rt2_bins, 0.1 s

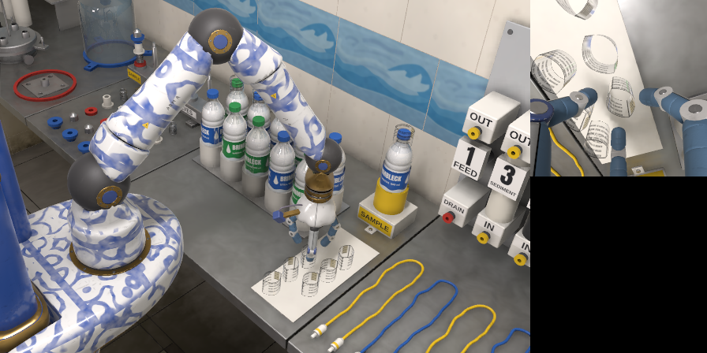R 432 -212 64, -1 1 -100, 76 64 0, 52, tips 0 -34 147, 29 17 147, -30 17 147. Base. Camera -342 -814 1027, 56 55 -62, 72 -69 4

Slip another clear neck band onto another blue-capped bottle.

0 128 128 128 128 128 128 163 128 128 128 128 128 128 128 128 128 128 128 128
